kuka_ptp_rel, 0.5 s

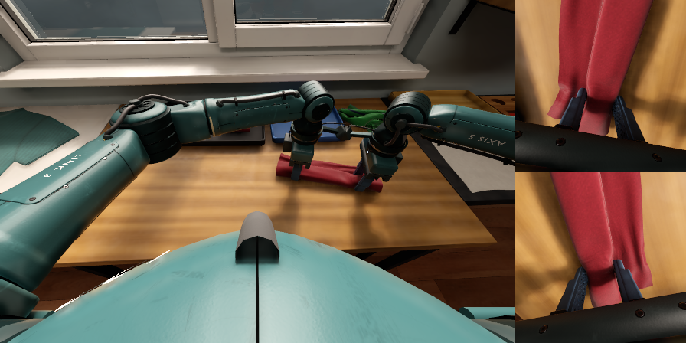R joints 81 63 -91 114 -98 84 -26, 406 -274 17, 0 0 -100, 98 -20 0, 38. L joints 78 -6 -87 70 78 -91 -26, 442 -108 17, 0 1 -100, -98 20 0, 37. Torso joints 312. Base. Head 0 52. Camera 105 0 434, 62 0 -78, 0 -100 0

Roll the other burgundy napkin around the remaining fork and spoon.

R: PTP_REL {A1 2.47, A2 0.39, A3 1.84, A4 0.89, A5 2.64, A6 3.28, A7 0.02}
R: GRIP(34.0)
L: PTP_REL {A1 2.41, A2 0.26, A3 1.45, A4 0.92, A5 1.90, A6 -2.04, A7 0.38}
L: GRIP(32.7)
SET_torso({t1 -1.4})
